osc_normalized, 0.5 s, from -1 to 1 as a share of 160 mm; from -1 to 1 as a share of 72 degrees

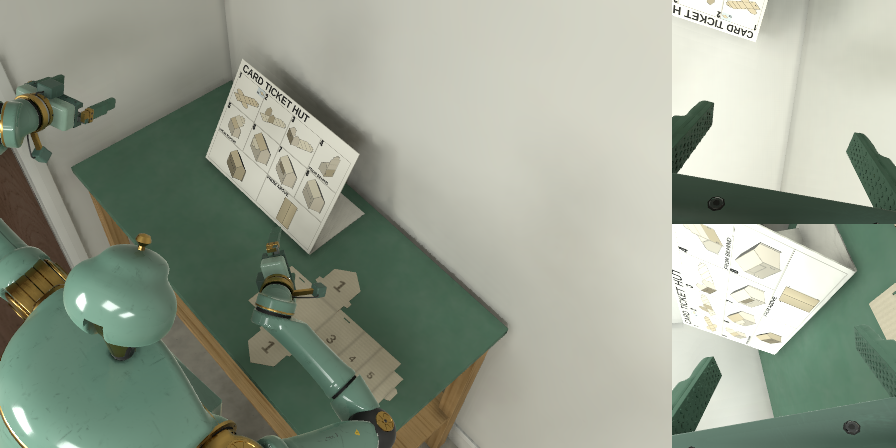R 516 69 173, 71 57 -42, -15 -46 -87, 110. L 384 468 486, 87 25 -42, -26 97 5, 110. Base. Camera -84 -545 1483, 46 36 -81, 66 -75 4

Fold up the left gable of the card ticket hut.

[-0.429, -0.179, -0.543, -0.385, 0.142, 0.013, -1.00, 0.000, 0.000, 0.000, 0.000, 0.000, 0.000, -1.00, 0.000, 0.000, 0.000]
